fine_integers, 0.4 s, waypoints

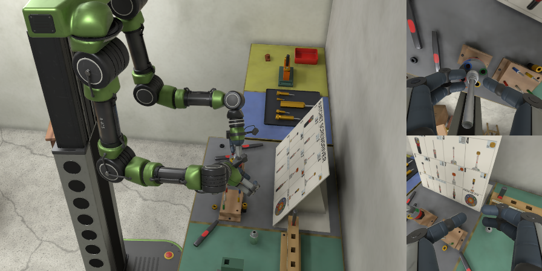R 520 -200 1102, 70 32 -64, 42 -91 0, 23, tips 0 -21 130, 12 20 130, -12 20 130. L 473 82 974, 1 4 -100, 17 -98 -4, 27, tips 0 23 130, 12 -21 130, -12 -21 130. Base. Camera 424 -1361 2223, -4 78 -62, 100 4 -2
51997,-20032,110208,-26295,-5741,-12257,2349,0,-2092,12985,1151,1963,13009,-1151,1972,13009,47322,8164,97385,-30935,-2678,-140,2683,0,2262,12967,1152,-2147,13042,-1151,-2116,13020,0,0,0

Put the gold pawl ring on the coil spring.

51997,-20019,110207,-26297,-5741,-12254,2346,0,-2085,12991,1152,1974,13001,-1152,1982,13001,47154,7789,103902,-31027,-2621,-315,3275,0,2559,12967,1151,-2446,13041,-1151,-2512,13019,12,-13,-2
